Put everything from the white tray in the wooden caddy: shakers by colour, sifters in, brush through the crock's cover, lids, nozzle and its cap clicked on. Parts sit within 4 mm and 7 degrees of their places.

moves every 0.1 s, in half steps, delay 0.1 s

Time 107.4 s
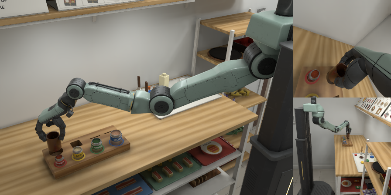C530 R397696502500600500400500501050t520520649i531589650m508589650r487552567e513650503

hold
R501498502
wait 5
R502498499
hold
hold
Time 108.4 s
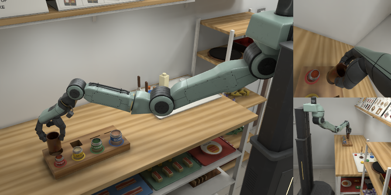C530 R397697502499600500400499501050t520520649i531589650m508589650r487552567e513650503

hold
R503510501
R504522502499500498500
R504526502
R501524502
R500530500
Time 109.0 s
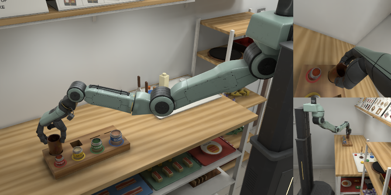C530 R398701502500600500400500501050t520520649i531589650m508589650r487552567e514651503

R502534499
R502530499
R500522500
R500512500
hold
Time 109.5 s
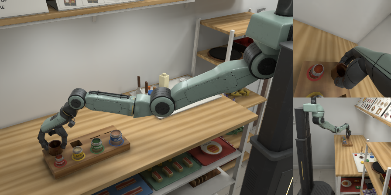C530 R398709502500600500400500501050t520520649i531589650m508589650r487552567e514651503

hold
Rt500515498i499492499m500493498
Rt500505500i500497500m500498500
Rt500499500i500501500m500501500
hold
Ri500501500m500501500
Rt501500500i500501500m500501500
Rt500498500i500503500m500503500
Rt500494500i500507500m500508500r500498503
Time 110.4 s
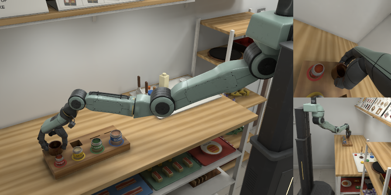C530 R398709502500600500400500501054t520518649i531591650m508591650r487552567e514651503

Rt500493500i500508500m500508500r500497507
Rt500496500r500497508
Rt499499500r500499507
Rr500500505
Rr500500503
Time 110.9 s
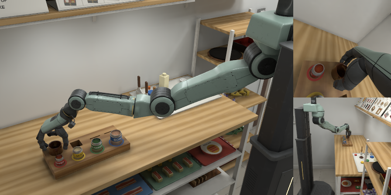C530 R398709502500600500400500501069t520512649i531600650m508600650r487549577e514651503

Rt500501500
hold
R500498500r500500501
R500494500
R503478501
R506462506500502500500
R518450522500506500500
